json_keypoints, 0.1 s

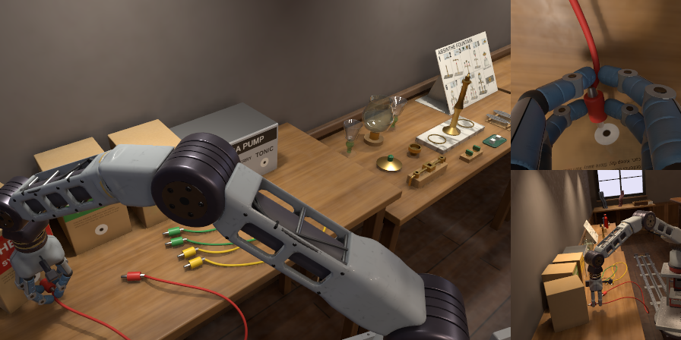R 901 -400 936, 4 -6 -100, 90 45 1, 1, tips 18 -7 147, 18 10 147, -18 15 145, -18 -15 145. Base. Camera 659 304 1682, -24 -77 -58, -95 30 0
{"arm": {"points": [896.3, -393.4, 1056.0, 891.5, -404.8, 936.1, 910.2, -395.5, 936.3], "thumb": [17.6, -7.0, 146.8], "index": [18.4, 9.9, 146.6], "middle": [-18.4, 14.5, 145.3], "ring": [-18.4, -15.3, 145.2]}, "base": [0.0, 0.0, 0.000]}

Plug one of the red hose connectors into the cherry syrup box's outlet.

{"arm": {"points": [898.8, -396.7, 1054.6, 893.9, -407.8, 934.8, 911.4, -398.2, 934.8], "thumb": [19.0, 27.9, 121.6], "index": [18.4, -37.8, 108.7], "middle": [-18.4, -29.9, 112.9], "ring": [-18.4, 28.8, 114.1]}}
